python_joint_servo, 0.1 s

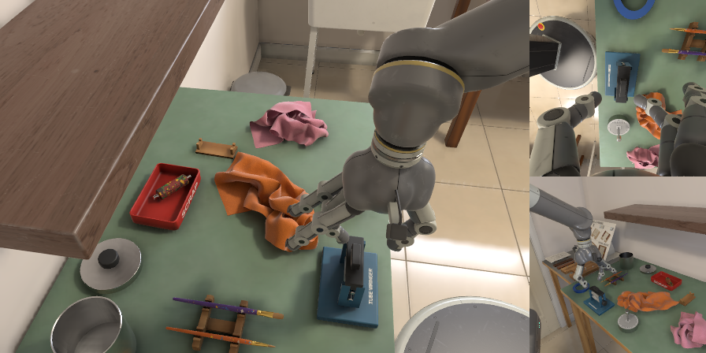R joints -34 2 -5 121 -18 66 -11, 418 195 155, 2 0 -100, 93 38 1, 55, tips 0 -40 176, 30 111 167, 0 39 178, -30 115 165. Torso joints 623. Camera 357 585 677, 36 -58 -73, -86 -51 -2
arm.servo_j([-0.598, 0.035, -0.095, 2.117, -0.318, 1.145, -0.191])
arm.gripper.move(0.055)
arm.move_thumb(0.000, -0.040, 0.176)
arm.move_index(0.030, 0.111, 0.167)
arm.move_middle(0.000, 0.039, 0.178)
arm.move_ring(-0.030, 0.115, 0.165)
torso.move(0.623)

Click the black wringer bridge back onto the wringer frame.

arm.servo_j([-0.598, -0.062, -0.089, 2.136, -0.361, 1.247, -0.213])
arm.gripper.move(0.070)
arm.move_thumb(0.000, -0.048, 0.175)
arm.move_index(0.030, 0.123, 0.159)
arm.move_middle(0.000, 0.045, 0.178)
arm.move_ring(-0.030, 0.124, 0.157)
